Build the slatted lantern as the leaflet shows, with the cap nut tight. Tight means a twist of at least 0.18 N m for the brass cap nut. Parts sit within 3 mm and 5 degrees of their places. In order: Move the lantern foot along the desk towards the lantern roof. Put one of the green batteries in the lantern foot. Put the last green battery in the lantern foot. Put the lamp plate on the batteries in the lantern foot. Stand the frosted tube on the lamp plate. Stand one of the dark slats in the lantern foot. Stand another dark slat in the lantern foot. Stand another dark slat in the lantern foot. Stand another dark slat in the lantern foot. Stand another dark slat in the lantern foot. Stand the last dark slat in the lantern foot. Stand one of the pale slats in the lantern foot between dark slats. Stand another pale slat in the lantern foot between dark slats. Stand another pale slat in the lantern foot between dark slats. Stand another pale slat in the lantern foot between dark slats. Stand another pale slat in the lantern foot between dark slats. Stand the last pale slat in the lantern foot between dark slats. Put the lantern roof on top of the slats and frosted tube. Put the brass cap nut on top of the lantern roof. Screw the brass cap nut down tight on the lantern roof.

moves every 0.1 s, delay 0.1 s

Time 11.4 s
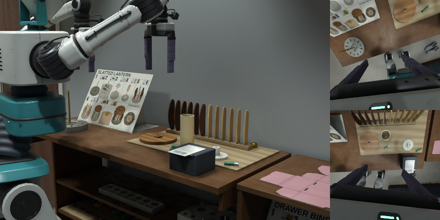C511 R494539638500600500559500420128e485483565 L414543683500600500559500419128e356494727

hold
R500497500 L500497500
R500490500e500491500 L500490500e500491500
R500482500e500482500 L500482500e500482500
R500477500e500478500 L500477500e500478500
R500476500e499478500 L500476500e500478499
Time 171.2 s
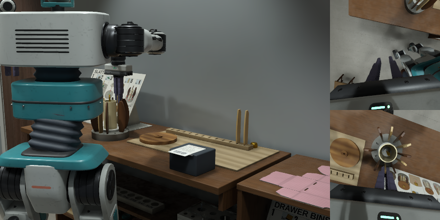C511 R446584720500600500417500556005e489514658 L346546664500600500592500460030e281499632

R500508500
R500505500
hold
hold
R500500500500500500510
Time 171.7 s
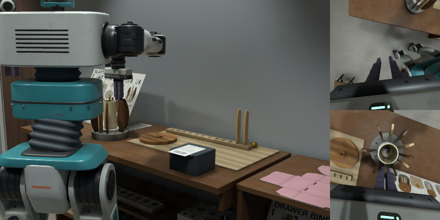C511 R446588720500600500417500556005e489516658 L346546664500600500592500460030e281499632

R500500500500500500507
hold
hold
hold
hold
hold
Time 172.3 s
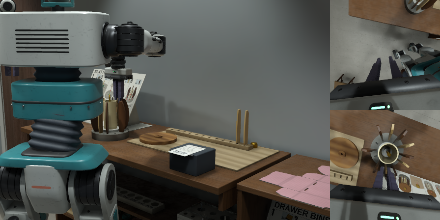C511 R446588720500600500417500556012e489516658 L346546664500600500592500460030e281499632

hold
hold
hold
R500487500500500500506
R500474500
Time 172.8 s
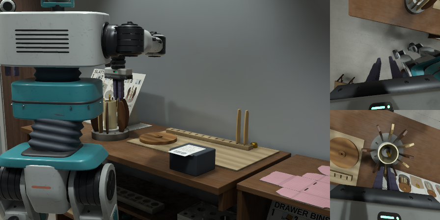C511 R446588720500600500417500556012e489516658 L346546664500600500592500460030e281499632

R500468500
R498470500500498500500
R492476501500490500500
R484484501499478500500e485488503 Le500500500
R479493501500465500500
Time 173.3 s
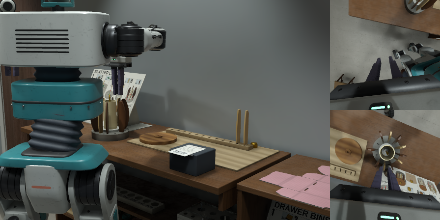C511 R445573720500600500414500550018e488509658 L346546664500600500592500460030e281499632

R479500502500455500500
R479504502500452500500
R480506502500455500500
R482511501500467500500
R485515501500480500500
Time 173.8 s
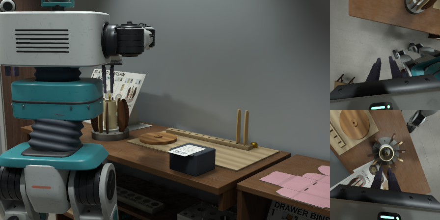C511 R433573721500600500403500474018e477508660 L346546664500600500592500460030e281499633

R491520501501490500500
R497522501e499507500
R503515501e501504501
R506504503500501500494
hold
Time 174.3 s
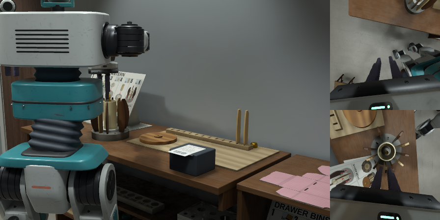C511 R430582721500600500410500456018e473512660 L346546664500600500592500460030e281500633

hold
hold
hold
hold
hold
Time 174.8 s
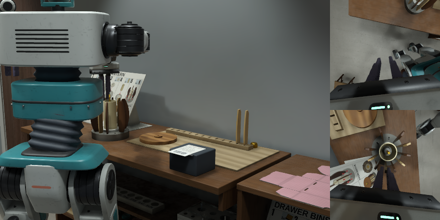C511 R430582722500600500410500456012e473512660 L346546664500600500592500460030e281499632

hold
R500488500500500500506
R502476500
R508475496500502500500
R518482491500506500511
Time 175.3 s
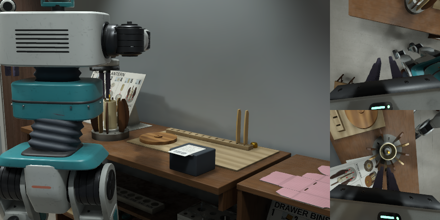C511 R431577722500600500410500457012e474510660 L346546664500600500592500460030e281499632

R534487485500516500500
R546492480500527500500e557496487
R553497476499536500500e560497481
R556500474499542501500e558501477
R556502474499546500500e552501474
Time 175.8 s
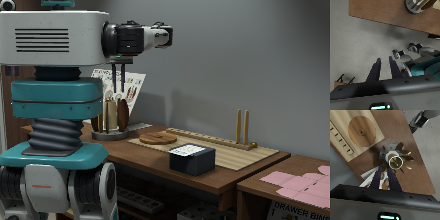C511 R450570713500600501400500494023e499507655 L346546664500600500592500460030e281499632

R554503475499548500500
R551502477499549500500
R549502478499549500500
R547503478499549500500
R546503479499549500500e527501470
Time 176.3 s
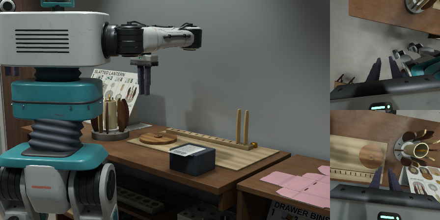C511 R479571700500600501433499575023e524508639 L346546664500600500592500460030e281500632

R545502480499549500500e524499470
R544502480499549500500e522499469
R543502480499548500500e520500469
R543502480499548500500e518501469
R544502480499549500500e516501469
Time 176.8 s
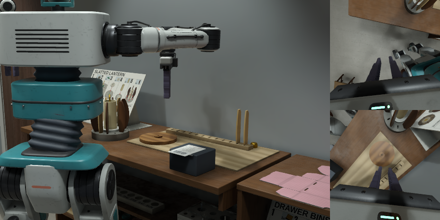C511 R504573688500600501520499598023e538508621 L346546664500600500592500460030e281499632

R544502480499549500500e514500469
R545502479500548500500e512500469
R546502479500548499500e510500469
R548502478499549499500
R551502477499549500500
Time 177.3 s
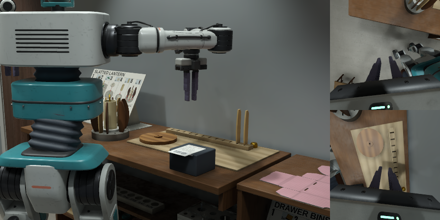C511 R529574677500600501591500542023e545509603 L346546664500600500592500460030e281500632

R554502476500547500500
R555502475500546500500
R555503475500542499500
R553505477500536499500
R544507480500526500500
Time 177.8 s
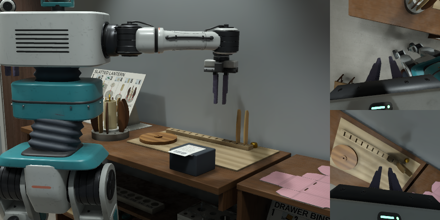C511 R558575663500600500590500456023e548509589 L346546664500600500592500460030e281499632

R533509484500516500500
R519515492500508499500
R508521497
R502525499
R501525500
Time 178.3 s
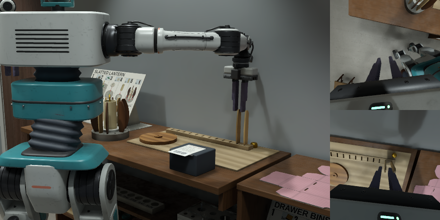C511 R573582656499600500573501432023e548510585 L346546664500600500592500460030e281499632

R500515500
hold
R500500500
hold
R500500500500500500477
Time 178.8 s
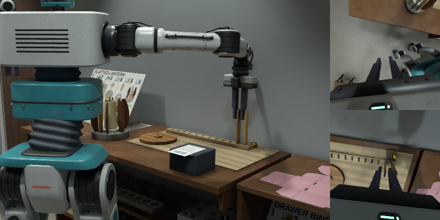C511 R574589656500600500573500432023e548511586 L346546664500600500592500460030e281499632

hold
hold
hold
hold
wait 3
R500488500
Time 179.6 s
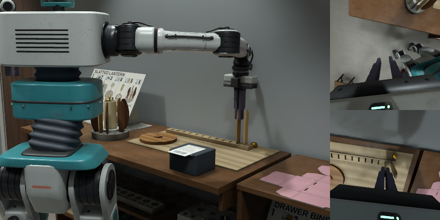C511 R574589656500600500573500432005e548511586 L346546664500600500592500460030e281499632

R497476500
R486476500499499500500
R472482501499497500500
R456488501500494500500
R444492501500490501500
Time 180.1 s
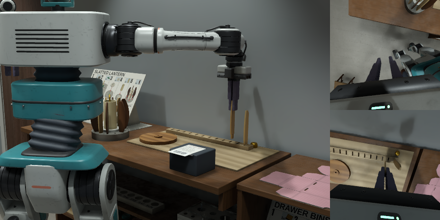C511 R565579656501600500576499435005e548510584 L346546664500600500592500460030e281499632

R438496501500487501500
R436499501500485501500
R435500501499483501500
R435501503499481501500e500499518 Le500500499
R435501507500480501500e499498526
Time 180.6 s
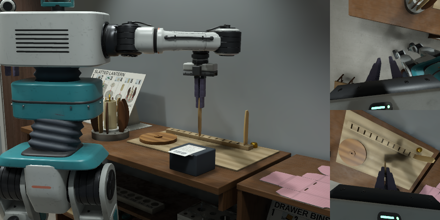C511 R531577657501600500591499458005e548510583 L346546664500600500592500460030e281499633

R436500510500480501500e497499535
R437501513499479501500
R438501517500479501500
R439501521500480501500
R441500525500480501500e478501556
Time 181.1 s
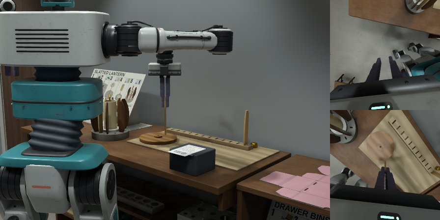C511 R496578664501600500600499496005e545510604 L346546664500600500592500460030e281499632

R442500528500480501500e472498556
R444500530501481501500
R445501532501483501500
R445501532501485501500
R448502531501487501500
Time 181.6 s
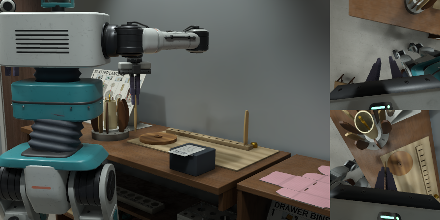C511 R465578681500600499595500531005e528510635 L346546664500600500592500460030e281500633

R453504528501489500500
R464506521501493500500
R476508514e478501513
R489505507
R497501503501500501500
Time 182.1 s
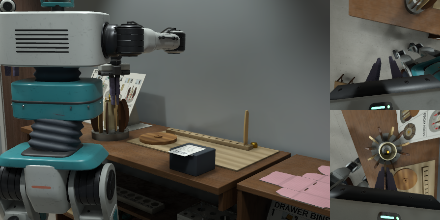C511 R444581692500600500590500544005e508512651 L346546664500600500592500460030e281499633

hold
R501500500
hold
hold
R501502500
R500504500
